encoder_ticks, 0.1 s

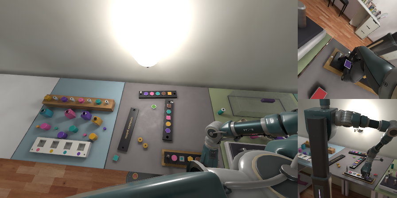R joints 57 75 -125 109 -92 55 45, 126 -327 16, -1 0 -100, -97 26 1, 21, tips 16 22 106, 17 72 107, 6 43 72, -10 40 61, -22 39 56. Torso joints 826. Base. Camera 119 -17 753, 52 -9 -85, -17 -99 0
2694,2896,630,3292,1003,2676,2557,21,16,22,106,17,72,107,6,43,72,-10,40,61,-22,39,56,826,0,0,2048

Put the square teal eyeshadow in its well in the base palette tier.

2694,2896,630,3292,1003,2676,2557,21,16,22,106,16,72,107,6,43,74,-10,40,64,-21,39,57,826,0,0,2048
